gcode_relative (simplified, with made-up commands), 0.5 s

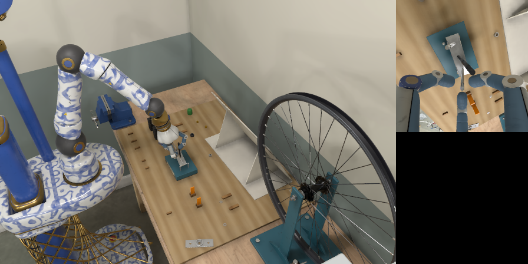R 440 -118 138, 25 -5 -97, 59 -78 19, 26, tips 0 -21 132, 18 10 132, -18 11 132. Base. Camera 127 -1099 1140, 29 69 -66, 90 -42 -4

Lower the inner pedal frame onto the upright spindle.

G91 G1 X1.8 Y0.0 Z-5.1 A0.0 B0.0 C0.0 S23.0
M100 (thumb) 0.0 3.7 -0.3
M100 (index) -1.8 -1.0 0.0
M100 (middle) 1.9 -1.0 -0.1
